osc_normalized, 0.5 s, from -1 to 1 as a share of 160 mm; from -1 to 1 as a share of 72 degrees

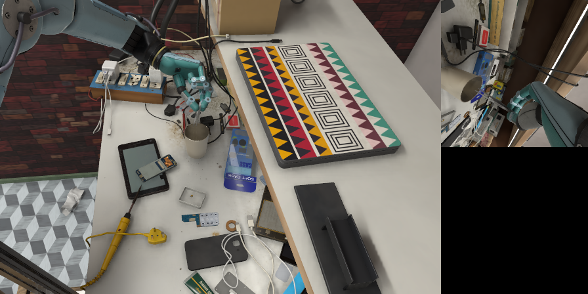R 674 397 955, 23 -89 -40, 96 27 -6, 0, tips 15 38 124, 24 55 125, 6 53 125, -10 41 61, -22 40 55. Camera 603 -214 1521, 14 63 -76, 99 -14 6

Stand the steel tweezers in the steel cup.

[0.013, 0.006, -0.256, 0.000, 0.000, 0.000, 1.00, 0.000, 0.000, 0.000, 0.000, 0.000, 0.000, 0.000, 0.000, 0.000, 0.000, 0.000, 0.000, 0.000, 0.000, 0.000]
